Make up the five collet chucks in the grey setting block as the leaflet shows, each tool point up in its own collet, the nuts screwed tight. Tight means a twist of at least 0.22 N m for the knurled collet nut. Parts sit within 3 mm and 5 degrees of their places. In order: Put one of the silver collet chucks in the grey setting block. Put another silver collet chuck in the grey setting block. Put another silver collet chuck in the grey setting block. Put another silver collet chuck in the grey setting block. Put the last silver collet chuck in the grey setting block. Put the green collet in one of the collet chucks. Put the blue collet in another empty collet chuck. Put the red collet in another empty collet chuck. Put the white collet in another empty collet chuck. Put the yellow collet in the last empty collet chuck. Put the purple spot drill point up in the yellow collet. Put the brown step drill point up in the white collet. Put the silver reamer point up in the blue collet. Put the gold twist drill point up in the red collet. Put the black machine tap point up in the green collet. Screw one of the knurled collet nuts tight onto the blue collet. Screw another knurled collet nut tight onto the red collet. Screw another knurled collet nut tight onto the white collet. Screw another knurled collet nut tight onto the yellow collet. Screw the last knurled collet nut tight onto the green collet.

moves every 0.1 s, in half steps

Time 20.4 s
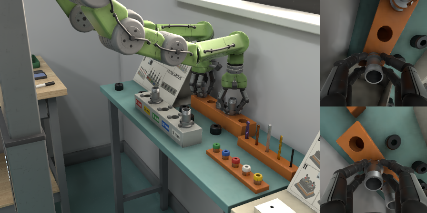C523 R565640582500600500401500514026t519480646i518522646m482520645r482481645e501569536 L541640629501600499431500427027t519522646i518479646m482480646r482521646e467563607

R497446498 L496438499t500483493i500525489m500525489r500474489
R494414498 L494404498t500480492i500529487m500529487r500471487
R482404496500506500500 L477390490500506500500t500478491i500532485m500532485r500468485
R464420494500514500500 L455400477502514501500t499477490i500533484m500533484r500467484e467490487
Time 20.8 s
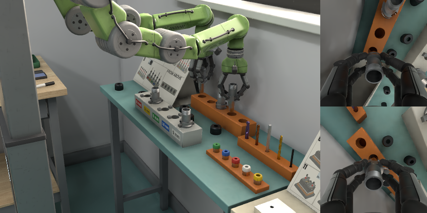C523 R563624581501600501401501517026t519480646i518522646m482520645r482481645e500567536 L539621628501600500429501429026t520521646i518479646m482481646r482520646e464559606

R435450489499526502500e465520490 L426434462502524501500m500532484e443514475
R404472485499540502500e441542478 L401470447499534502500
R382490481499550502500e425548469 L382498450498538503500
R377492482500554500500e420538465 L374504466500534503500
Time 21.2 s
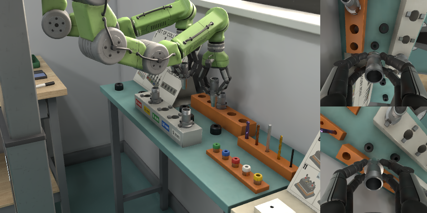C523 R543619578501600501411501545026t519480646i518522646m482520645r482481645e487574530 L518616618502600500415502448026t520521646i518479646m482481646r482520646e445564599

R376494483499556502500e425534463 L371512495500524503500
R376494483500556503500e426524462 L375516526
R384500482500552503500e431514458 L383520545
R397506485498546503500e438504459 L393518548
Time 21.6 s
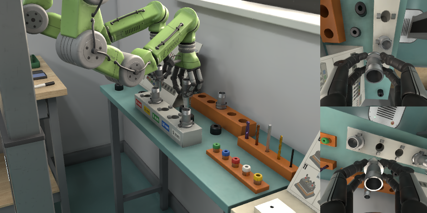C523 R518619575502600501435500576026t519480646i518522646m482520645r482481645e470580521 L492620624502600500411502455026t520521646i518479646m482481646r482520646e423570595

R422526489498536503500e453510466 L413528539500502503500
R455552492499522502500 L446542523
R479562494500510503500 L473550509
R495550496i501467485m501470485r501532484 L492546501i501533484m501531485r501468485
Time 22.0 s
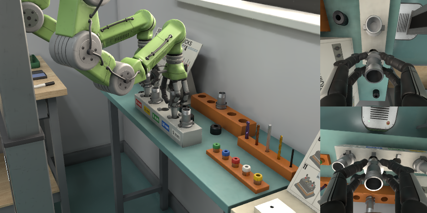C523 R510630574501600500446500584026t519480646i518522646m482520645r482481645e463585515 L482630628501600500411501455026t520521646i518479646m482481646r482520646e414576592

R500530497 L498530499
Ri501467484m501470485r501532484 L498510499
R494496498i501467484m501470485r501532484
Ri501467484m501470485r501532484 L495494496i501533484m501531485r501468485
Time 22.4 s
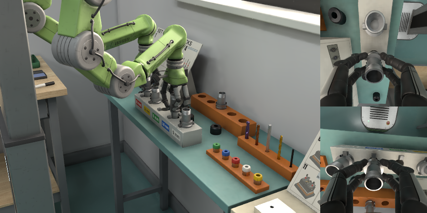C523 R510633574500600500446500584026t519480646i518522646m482520645r482481645e462587515 L482633629500600500411500455026t520521646i518479646m482481646r482520646e414577592

Ri501467484m501470485r501532484 Li501533484m501531485r501468485
Ri501467484m501470485r501532484 Li501533484m501531485r501468485
R501496498i501467484m501470485r501532484 Li501533484m501531485r501468485
Ri501467484m501470485r501532484 L501496498i501533484m501531485r501468485
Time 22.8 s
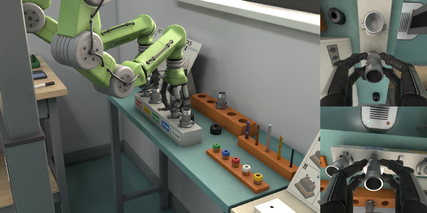C523 R510633574500600500446500584026t519480646i518522646m482520645r482481645e462587515 L482633628501600500411501455026t520521646i518479646m482481646r482520646e414577592

R500496497i502467484m502470485r502532484 Li502533484m502531485r502468485
Ri502467484m502470485r502532484 Li502533484m502531485r502468485
Ri502467484m502470485r502532484 Li502533484m502531485r502468485
Ri502467484m502470485r502532484 Li502533484m502531485r502468485
R498498499i502467484m502470485r502532484 L497496498i502533484m502531485r502468485
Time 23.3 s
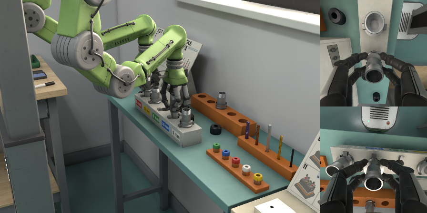C523 R510633573500600500446500584026t519480646i518522646m482520645r482481645e462587515 L482633628501600500411501455026t520521646i518479646m482481646r482520646e414577592

R498508499500498500500i502467484m502470485r502532484 L497506500500502500500i502533484m502531485r502468485
R498518499500496500500i502467484m502470485r502532484 L499518502500506500500i502533484m502531485r502468485
R498522499i502467484m502470485r502532484 L499522502i502533484m502531485r502468485
R500518497i502467484m502470485r502532484 L497518500i502533484m502531485r502468485
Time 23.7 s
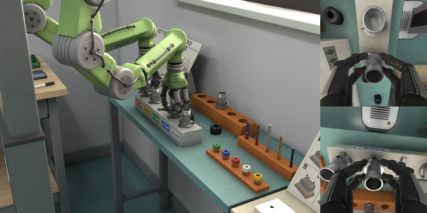C523 R510637574500600500445500583026t519480646i518522646m482520645r482481645e462588514 L482637629500600500409500458026t520521646i518479646m482481646r482520646e414579592

R498514496i502467484m502470485r502532484 L497514498i502533484m502531485r502469485
R497510498i502467484m502470485r502532484 L497512498t498477489i502533484m502531485r502469485
R497504500i502467484m502470485r502532484 Li502533484m502531485r502469485
Ri502467484m502470485r502532484 L497502500i502533484m502531485r502469485
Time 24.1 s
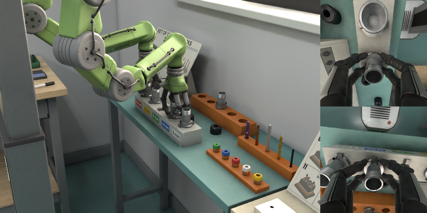C523 R510640574500600500445500583025t519480646i518522646m482520645r482481645e462589514 L482639629501600500409500458026t519521645i518479646m482481646r482520646e414580592

Ri502467484m502470485r502532484 Li502533484m502531485r502469485
Ri502467484m502470485r502532484 Li502534484m502531485r502469485
R497504498t499517493i502475490m502476490r502525490 L497506500t499482493i502526489m502524490r502476490
Rt500506498i501491497m501492497r501509497 Lt500494498i501509497m501509497r501491497
Rt500499500i500501500m500501500r500499500 Lt500501500i500499500m500499500r500500501
